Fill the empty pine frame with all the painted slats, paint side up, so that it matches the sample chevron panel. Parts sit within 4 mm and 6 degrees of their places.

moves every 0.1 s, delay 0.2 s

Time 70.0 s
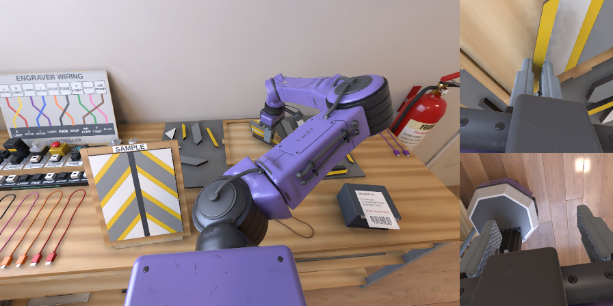C545 R586617158500600500507500400094e527510188 L539639406500600500565500576012e557553330 E586545

L500510500
L500508500
L500506500
L500505500
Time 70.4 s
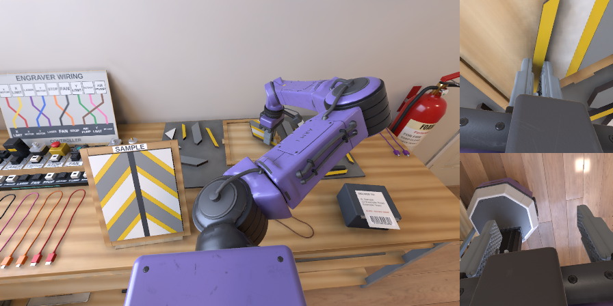C545 R586617158500600500507500400094e527510188 L539642406500600500565500576012e557554331 E586545

L500504500
L501503501
L502502502
hold
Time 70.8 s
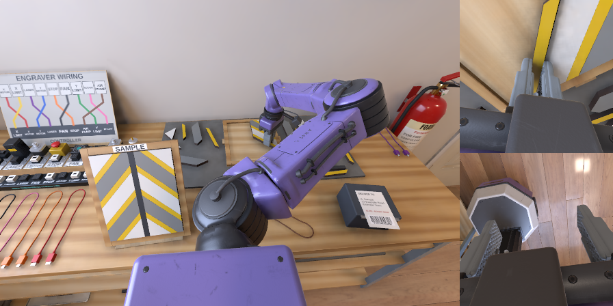C545 R586617158500600500507500400094e527510188 L539644406500600500565500576012e557555332 E586545

hold
hold
L501501500500500500507
hold
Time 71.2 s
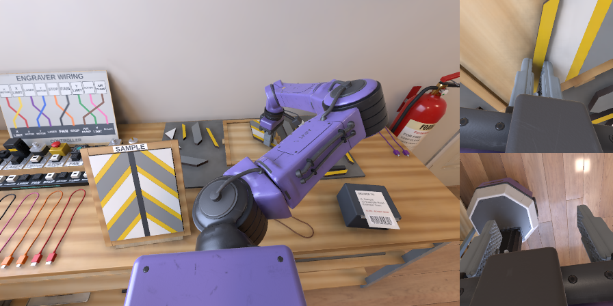C545 R586617158500600500507500400094e527510188 L539644407500600500565500576012e557556332 E586545

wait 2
L500500500
L500496500
L499491501
L493486502500502500500
L484484504500504500540
